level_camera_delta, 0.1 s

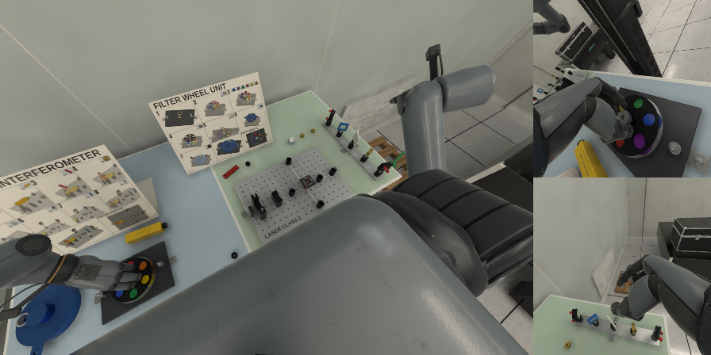R 414 352 481, -26 77 59, 92 1 39, 19, tips 17 22 123, 26 71 125, 6 44 75, -13 40 66. L -422 608 -3, -1 100 0, -99 -1 10, 33, tips 17 -22 123, 26 -71 124, 6 -72 124, -13 -40 67. Base. Head -28 60. Camera 671, 0 87 49, 100 0 0

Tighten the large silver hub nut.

R500500500500500500501t500500500i500500500m500500500r500500500 L499501500500503500492t500496500i500504500m500505500r500500499 B500500500
